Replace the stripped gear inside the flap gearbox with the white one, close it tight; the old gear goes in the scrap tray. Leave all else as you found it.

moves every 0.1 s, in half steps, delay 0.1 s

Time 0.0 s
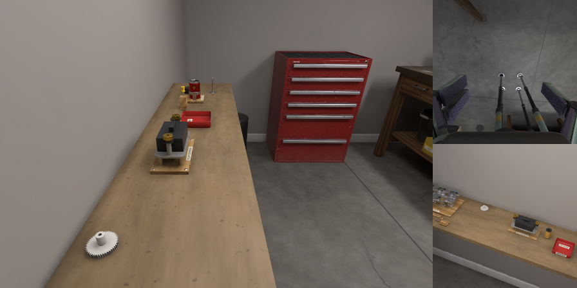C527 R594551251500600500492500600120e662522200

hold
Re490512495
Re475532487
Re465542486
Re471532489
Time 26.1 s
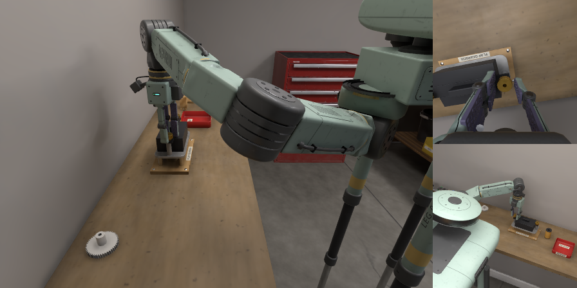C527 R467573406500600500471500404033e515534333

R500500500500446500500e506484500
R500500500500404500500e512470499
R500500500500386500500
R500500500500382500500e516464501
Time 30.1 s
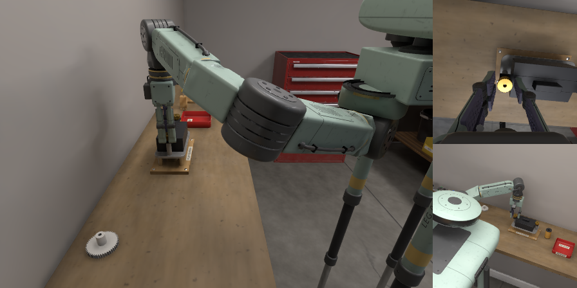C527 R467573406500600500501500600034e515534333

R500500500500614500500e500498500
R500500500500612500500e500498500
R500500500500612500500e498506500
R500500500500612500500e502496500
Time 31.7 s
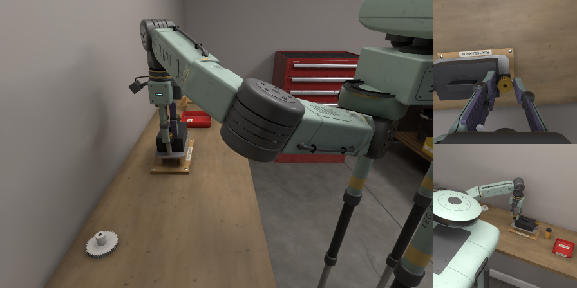C527 R467573406500600500491500400029e515535333

R500500500500408500500e512472499
R500500500500390500500
R500500500500388500500e514466501
R500500500500390500504
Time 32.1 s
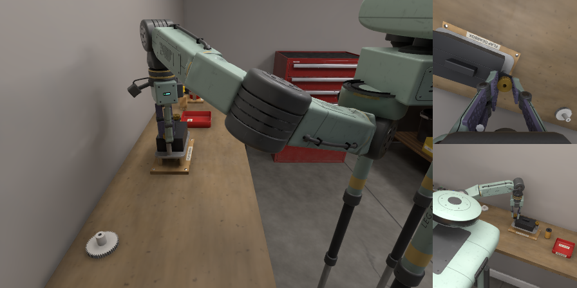C527 R467573406500600500546500411024e517530333

R500500500500388500500
R500500500500390500500e504492502
R500500500500390500500
R498500500500388500500e498502500
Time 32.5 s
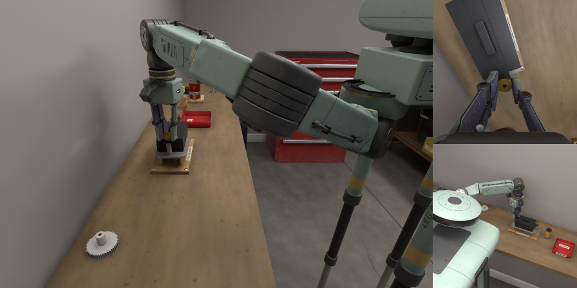C527 R467573406500600500597500474024e519525333

R498500500500386500500e496504500
R498500500500388500500e496508500
R498500500500388500500
R498500500500392500500e500500500
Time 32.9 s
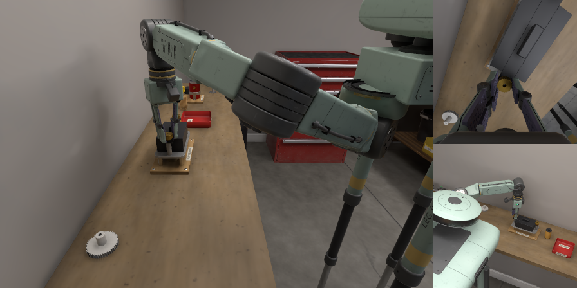C527 R467573406500600500583500556024e519526333

R498500500500390500500
R498500500500388500500e498506498
R500500498500390500500
R500500498500388500500e500500500
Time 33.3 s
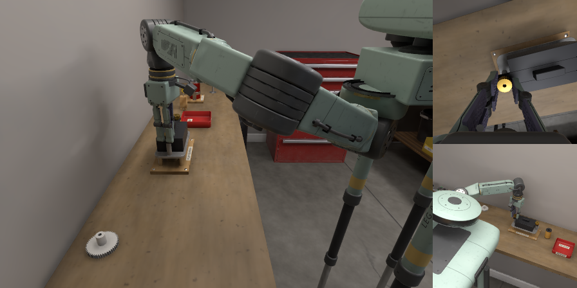C527 R467573406500600500505500600024e519525333

R500500498500388500500e500500500
R500500500500390500500e500500500
R500500500500388500500e500500500
R500498498500390500500
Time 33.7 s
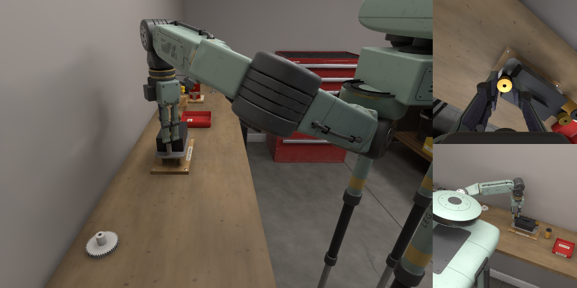C527 R467573406500600500436500577024e519525334

R500496498500390500500e500500500
R500494500500390500500
R500494500500398500500
R500494500500434500500
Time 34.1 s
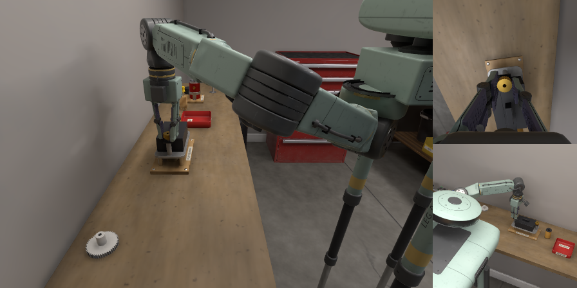C527 R466572406500600500400500504024e519524334

hold
hold
hold
R502488500500510500500
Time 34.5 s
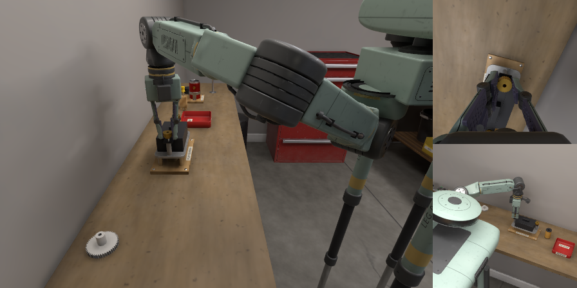C527 R466571406500600500403500475024e520522334

R502476500500526500500
R500470494500554500500e498502500
R499470484500580500500e498512494
R498488466500594500500e501526480
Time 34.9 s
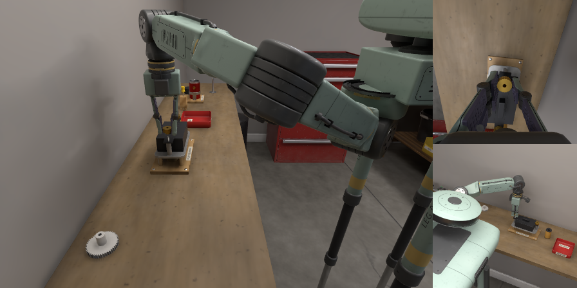C527 R467567405500600500400500497024e520522334

R499510452500600500500e504542466
R499526450500604500500e504550464
R500534456498604500500e504552468
R500544464498608500500e513530471
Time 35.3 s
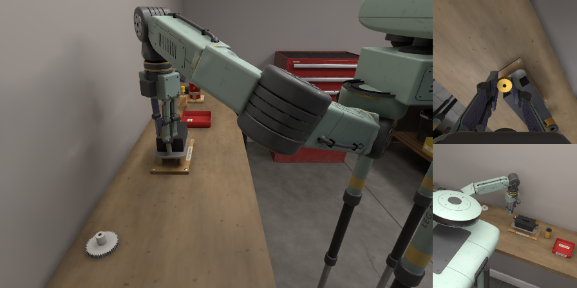C527 R466568396500600500425499566024e521530328

R500554470498608500500e511528475
R501556474500608500500e515522475
R499558476500606500500e515520477
R499556476500604500500e509532480
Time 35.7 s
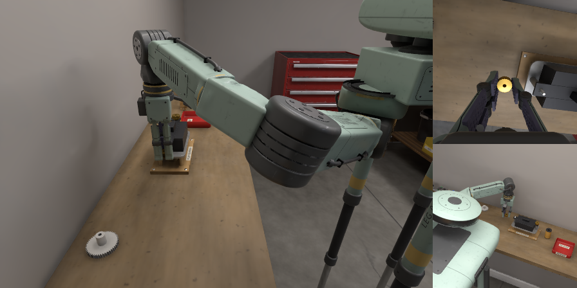C527 R466579389500600500496500600024e524537322

R501556478500604500500e505544482
R499548488500590500500
R500538496500568500500
R500522500500540500500
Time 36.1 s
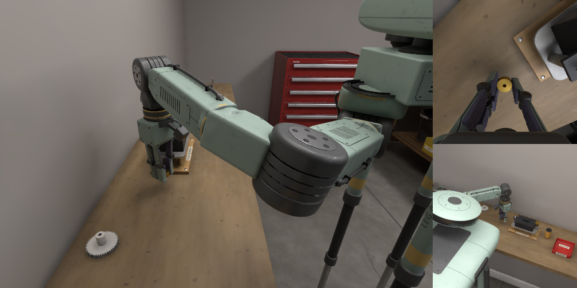C527 R466591385500600500564500576024e525546318

R500506500
R502498500500502500500
hold
R500500500
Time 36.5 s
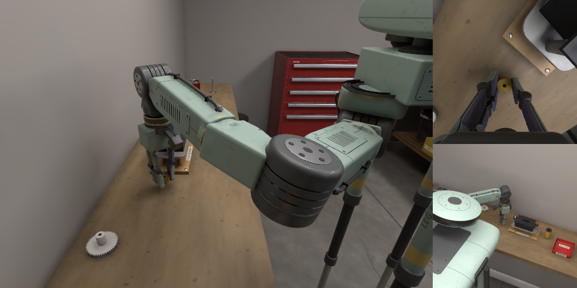C527 R466594385500600500577500564024e525549317

R500508500
R500516500
R500520500
R500518500
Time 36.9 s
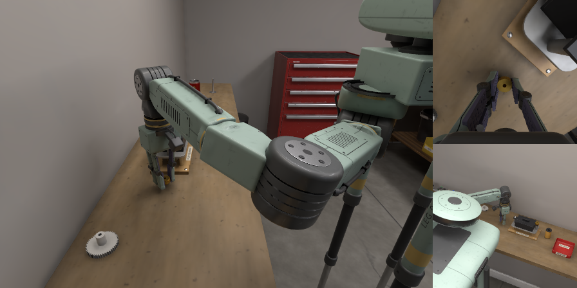C527 R466595385500600500577500564024e525550317

R500510500
hold
hold
R500502500500500500514
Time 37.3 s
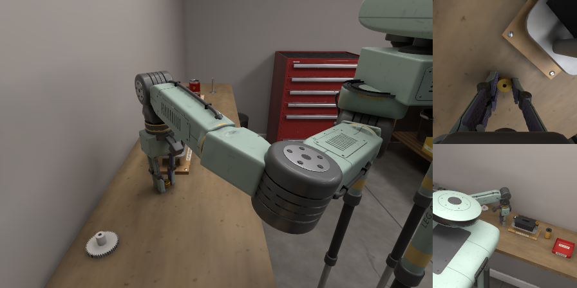C527 R466598385500600500577500564024e525551317

hold
hold
hold
hold
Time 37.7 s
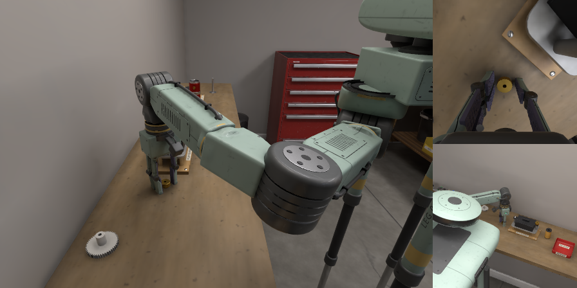C527 R466598385500600500577500564038e525551317

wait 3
R500474500500510500500e500478504
R500446502500524500500
R501426516500552500500e495442518
R500418534500582500500e487438529
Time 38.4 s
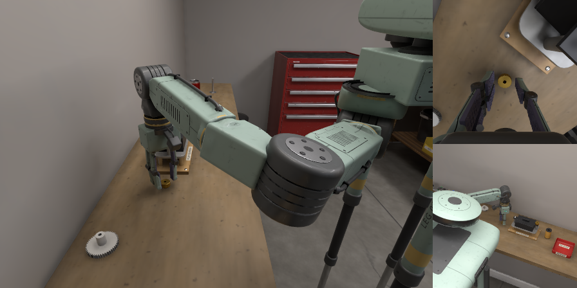C527 R467590385500600500585500553038e525544319

R501414552500600500500e480432543
R499416564500610500500e473444552
R500428578500612500500e461470560
R501446590500614500500e452490569
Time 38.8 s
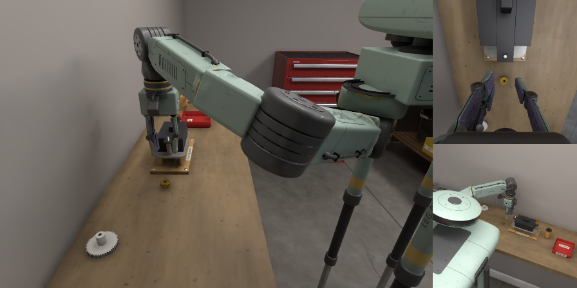C527 R466574395500600500600500490038e521534326

R499470598500610500500e450498575
R500482608500612502500e458482580
R502488610500610502500e462484582
R502486610500612500500e461498590
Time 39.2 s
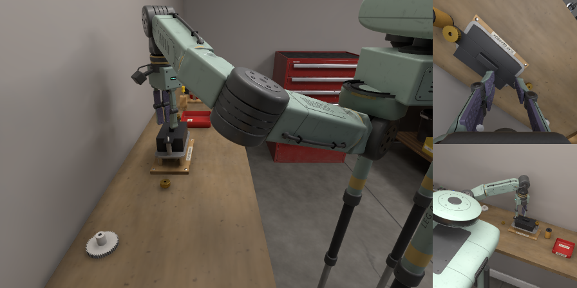C527 R466566417500600500558500418038e511531343

R502488610500610500500e461508596
R501494600502604500500e469512588
R502512568502588500500e481514555
R500530532502566502500e495502518
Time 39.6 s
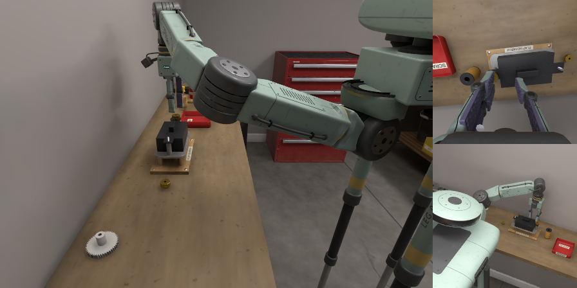C527 R467563440501600499479500402038e502532363

R499524510502538502500e502494498
hold
R500500500500502500500
hold
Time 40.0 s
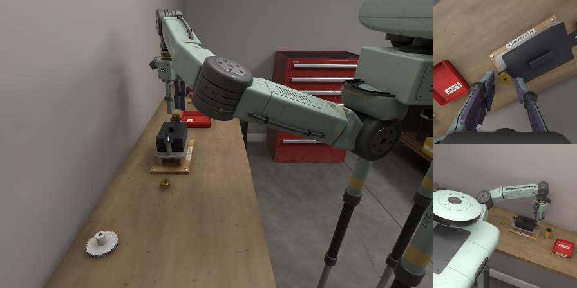C527 R467567445500600500449500414038e502532366

hold
R500512498500526500500
R500526498500554500500e494522494
R498532500500562500500e494526494
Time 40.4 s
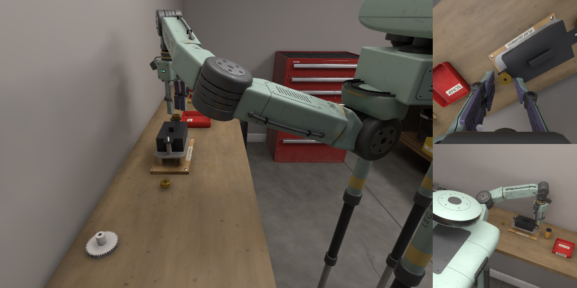C527 R467568445500600500442500418038e502533366

R498528500500558500500e494524496
R498514500500536500500e498512498
R500504500500512500478
hold
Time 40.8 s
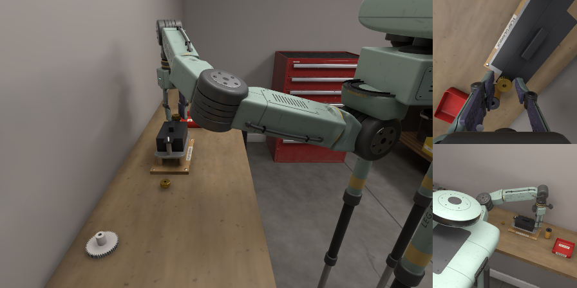C527 R466574445500600500415500447038e500537365

hold
hold
hold
hold
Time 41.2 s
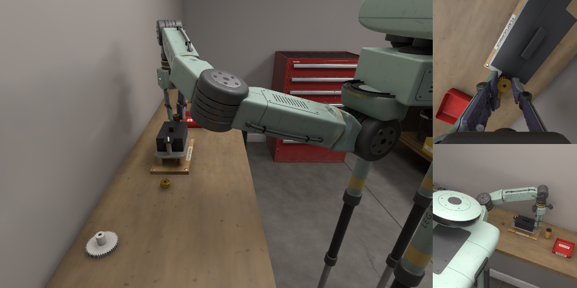C527 R467574445500600500415500447025e500537365

hold
hold
hold
hold
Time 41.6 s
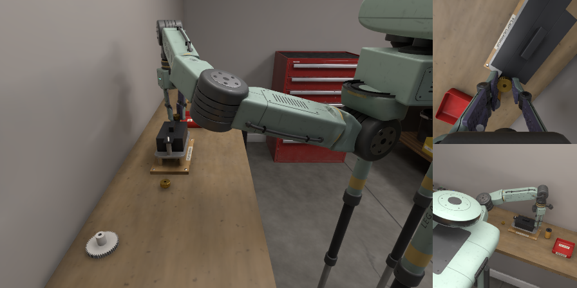C527 R467574445500600500415500447024e500537365

R500500500500450500500
R500500500500400500500e506484496
R500500500500384500500
R500500500500384500500e508476498
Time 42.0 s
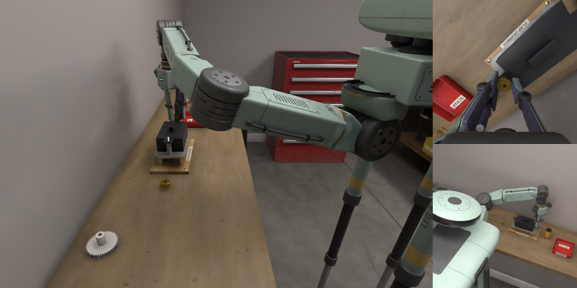C527 R467574445500600500440500420024e501536365

R500500500500382500500
R500500500500380500500e510474497
R498500500500384500500
R498500500500382500500e510472499
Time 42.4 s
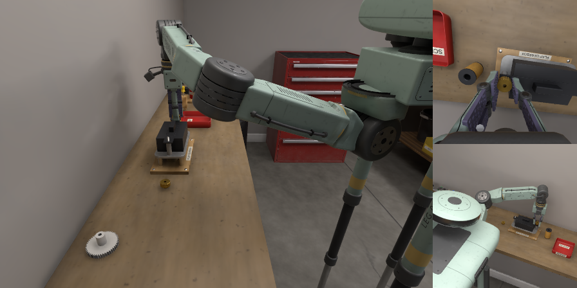C527 R467574445500600500524500403024e503531364

R498500500500382500500
R498500500500384500500
R498500500500380500500e502494502
R498500500498380500500
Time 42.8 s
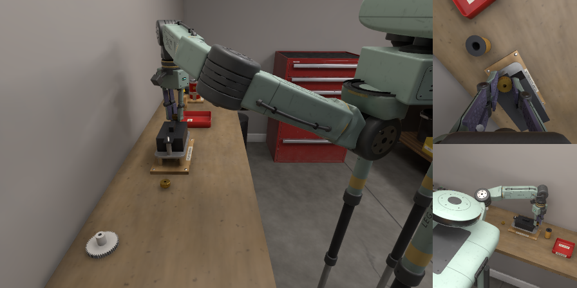C527 R467573445500600500590500457024e505526364

R498500500498380500500e498506502
R498500500500380500500
R498500500500380500500e500502500
R498500498500380500500
